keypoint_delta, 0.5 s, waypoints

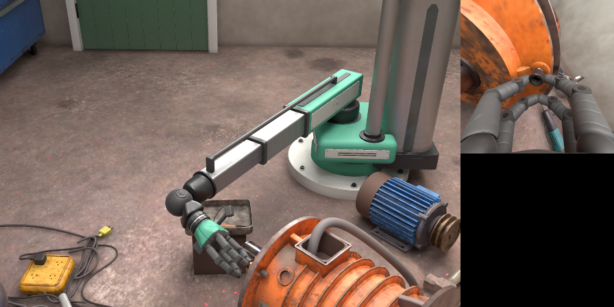R 20 915 994, 65 30 -70, -38 -67 -64, 17, tips 18 -16 146, 18 17 146, -18 6 143, -18 -4 143. Camera 1184, 0 51 86, 100 1 0

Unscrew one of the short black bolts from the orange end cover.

R498493495484484478521491519t500523488i500467482m500475484r500526483
